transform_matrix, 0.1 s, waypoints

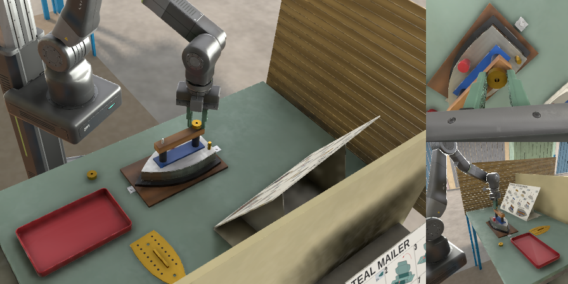R 552 -36 150, 0 0 -100, 92 39 0, 27. Base. Camera 1009 -903 1036, -30 65 -70, 87 48 7
matrix: -0.388 0.922 0.003 0.552 0.922 0.388 -0.001 -0.036 -0.002 0.002 -1.000 0.150; gripper: 0.027
base: 0.000 0.000 0.000

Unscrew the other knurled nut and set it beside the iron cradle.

matrix: -0.832 0.555 0.002 0.552 0.555 0.832 0.001 -0.035 -0.001 0.002 -1.000 0.151; gripper: 0.000
base: 0.000 0.000 -0.001
